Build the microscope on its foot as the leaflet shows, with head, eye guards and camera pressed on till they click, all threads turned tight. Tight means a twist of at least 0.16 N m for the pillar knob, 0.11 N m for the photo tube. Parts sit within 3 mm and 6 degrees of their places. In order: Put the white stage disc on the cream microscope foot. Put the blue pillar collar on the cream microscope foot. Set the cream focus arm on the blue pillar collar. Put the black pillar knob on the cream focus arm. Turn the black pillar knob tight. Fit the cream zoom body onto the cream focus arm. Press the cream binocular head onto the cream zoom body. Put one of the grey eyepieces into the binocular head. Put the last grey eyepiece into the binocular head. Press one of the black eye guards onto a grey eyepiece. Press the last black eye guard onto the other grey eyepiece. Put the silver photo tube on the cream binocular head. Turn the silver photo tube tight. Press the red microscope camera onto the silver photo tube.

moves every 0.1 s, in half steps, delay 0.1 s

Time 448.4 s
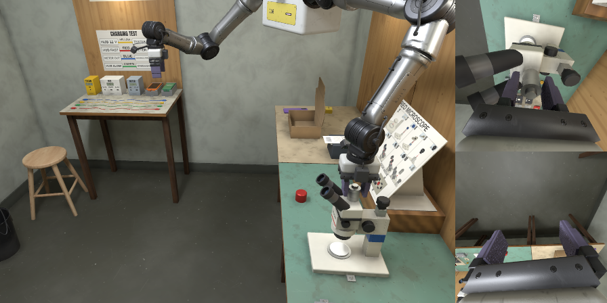C529 R423598607499600499498501600094e474580665 L587639438502600500600498498041e622523460

L500500500499382502500
L500500500498390499487
L500500500500432500500
L498500499500476500500
L500500500500496500500
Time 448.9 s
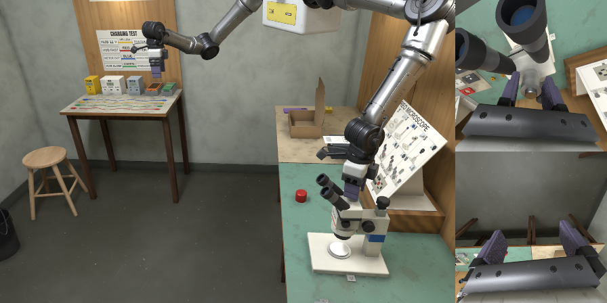C529 R423598607499600499498501600094e474580665 L586639438501600500560499580041e622523460

hold
hold
L500500500500508500500
L500500500500550500500
L500500500500594500495
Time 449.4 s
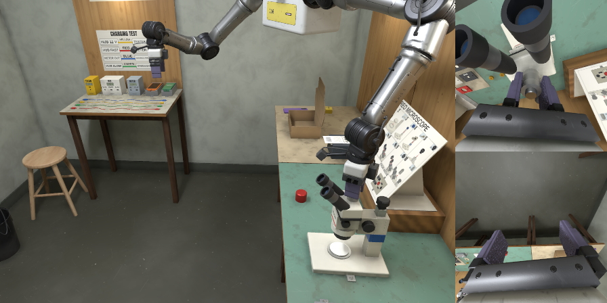C529 R423598607499600499498501600094e474580665 L586639438502600500560499580031e622523460

L500500500503614500500
L500500500503618500500
L500500500502620501500
L500500500502618501500
L500500500503618500500
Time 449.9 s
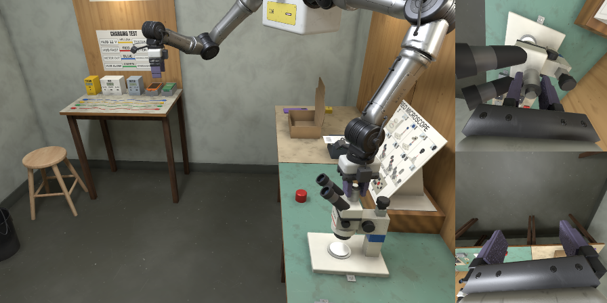C529 R423598607499600499498501600094e474580665 L587639438501600500598499481031e622523460

L500500500503618500500
L500500500502618501500
L500500500502618501500
L500500500503620500500
L500500500503620500500
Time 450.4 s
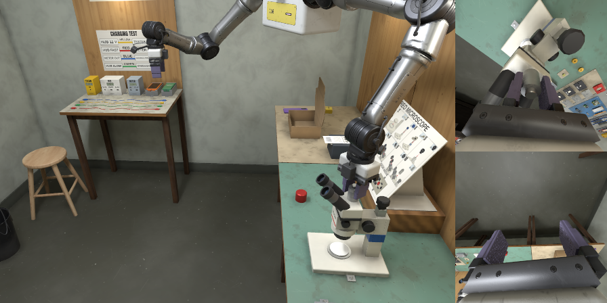C529 R423598607499600499498501600094e474580665 L587639438501600500538499407031e622523460

L500500500503618500500
L500500500503618500500
L500500500503618500500
L500500500503620500500
L500500500503618500500
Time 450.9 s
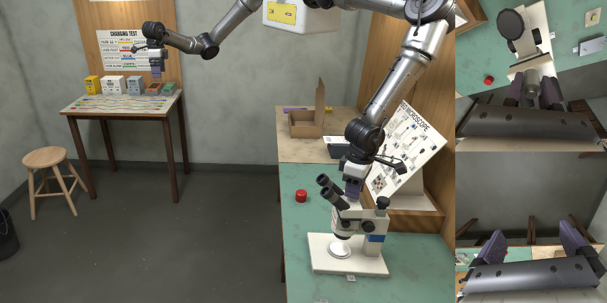C529 R423598607499600499498501600094e474580665 L587639438501600500434501425031e622523460

L500500500503618500500
L500500500503618500500
L500500500501618498500
L500500500501618498500
L500500500503612500500
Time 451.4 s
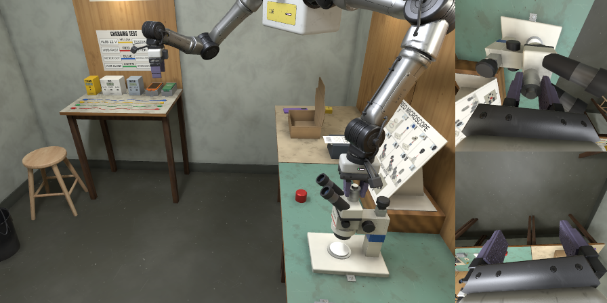C529 R423598607499600499498501600094e474580665 L586639438501600500403501526031e622523460

L500500500500570500500
L500500500500526500500
hold
hold
L500500500500498500510
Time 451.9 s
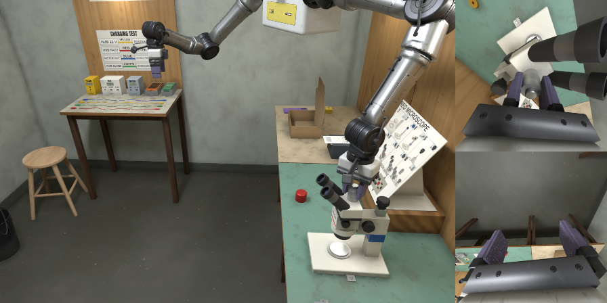C529 R423598607499600499498501600094e474580665 L586639438501600500431501572031e622523460

hold
L500500500500500500500
hold
hold
hold
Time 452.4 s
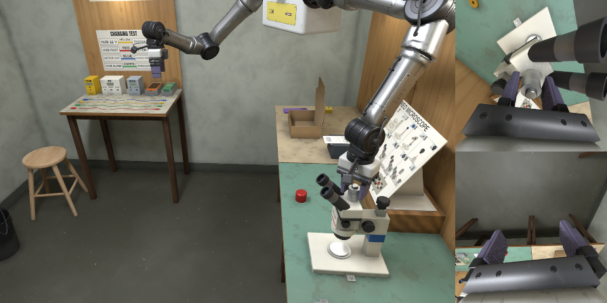C529 R423598607499600499498501600094e474580665 L586639438501600500430501572041e622523460

L500500500500492500500
L500500500500452500500
L500500500498408499500
L500500500498388499500
L500500500497386500500
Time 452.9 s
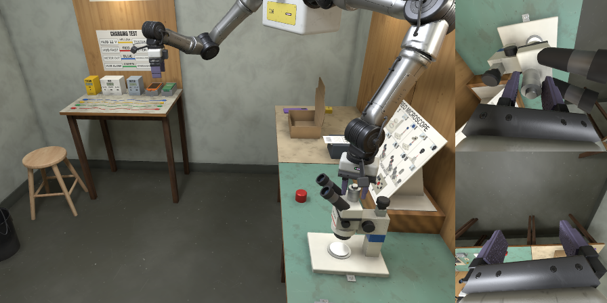C529 R423598607499600499498501600094e474580665 L587639438502600500406502533041e622523460

L500500500497384500500
L500500500497384500500
L500500500499384502500
L500500500499384502500
L500500500498384499500
